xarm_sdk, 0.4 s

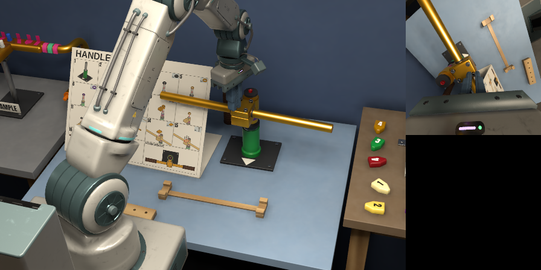R 577 -113 1003, 0 0 -100, -90 43 0, 8. Base. Camera -553 -461 1860, 73 28 -63, 31 -95 -6
arm.set_servo_cartesian([577.0, -112.7, 1002.6, -179.7, -0.1, -115.4])
arm.set_gripper_position(60)
base.move(0.0, 0.0, 0.0)

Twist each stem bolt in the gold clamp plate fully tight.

arm.set_servo_cartesian([577.0, -113.7, 1002.5, -179.7, -0.1, -127.9])
arm.set_gripper_position(0)
base.move(0.1, 0.0, 0.0)
